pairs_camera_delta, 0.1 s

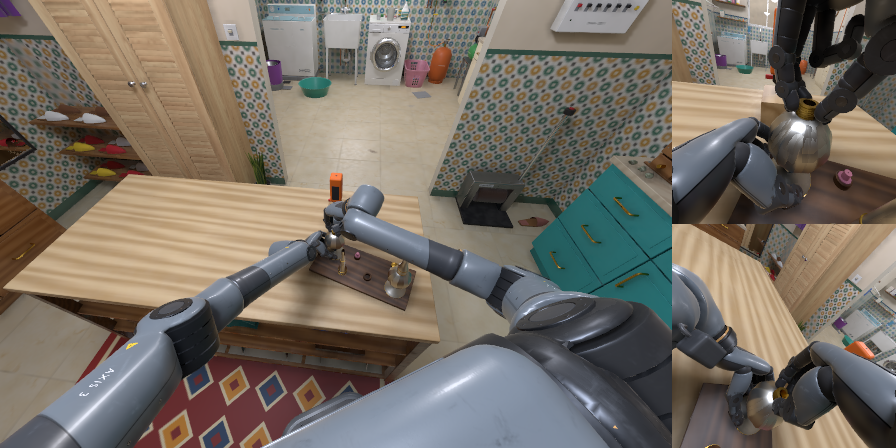R -3 21 777, -1 67 75, -59 -61 53, 11, tips 16 33 123, 25 61 124, 6 59 123, -14 42 57. L -12 93 861, 69 47 55, 8 71 -70, 25, tips 20 -18 124, 26 -75 125, 6 -44 70, -13 -41 62. Base. Camera 738, 0 -66 -75

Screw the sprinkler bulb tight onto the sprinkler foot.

R: position x=-1 y=-1 z=+5 rotation rx=+0.0 ry=+16.8 rz=+18.1 grip=-11 thumb thumb_x=+3 thumb_y=+16 thumb_z=-5 index index_x=-1 index_y=-9 index_z=-3 middle middle_x=+0 middle_y=-7 middle_z=-3 ring ring_x=+0 ring_y=+0 ring_z=+0 | L: position x=-2 y=+11 z=+7 rotation rx=-1.2 ry=-0.6 rz=+0.6 grip=-15 thumb thumb_x=-3 thumb_y=-9 thumb_z=-1 index index_x=-1 index_y=+8 index_z=-1 middle middle_x=+0 middle_y=+0 middle_z=+0 ring ring_x=+0 ring_y=+0 ring_z=+1 | base forward=+0 left=+0 turn_left=+0.0
